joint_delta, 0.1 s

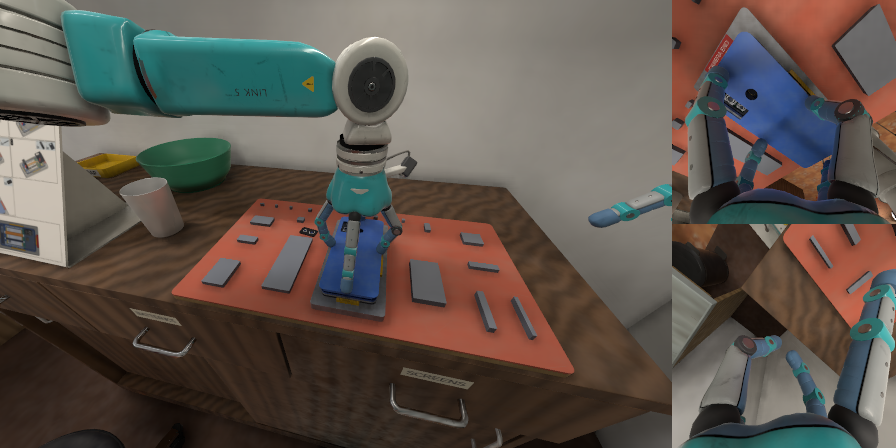R joints 50 66 -50 117 79 -93 57, 401 -298 146, 1 0 -100, 100 2 1, 12, tips 0 -13 123, 96 0 108, 0 12 123, -96 0 109. L joints 64 23 -70 89 -113 88 -13, 422 47 56, 0 0 -100, 2 -100 0, 63, tips 0 38 123, 76 0 122, 0 -38 123, -85 0 118. Torso joints 608. Base. Camera 161 19 291, 78 18 -60, 22 -98 0

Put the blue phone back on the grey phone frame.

R500500500500500500500501t500500500i500500500m500500500r500500501 L501494497491499502504485t500485496i501500500m500521494r499500500
